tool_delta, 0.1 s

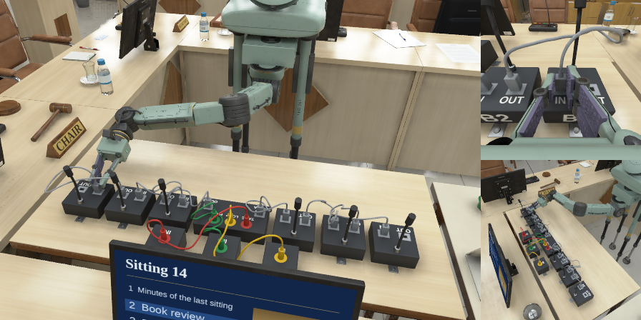R -410 751 898, -19 30 -93, -98 -1 20, 17. Base. Camera 827, 1 60 80, 100 -1 0

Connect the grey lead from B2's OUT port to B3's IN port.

R502501501500500500514 B500500500
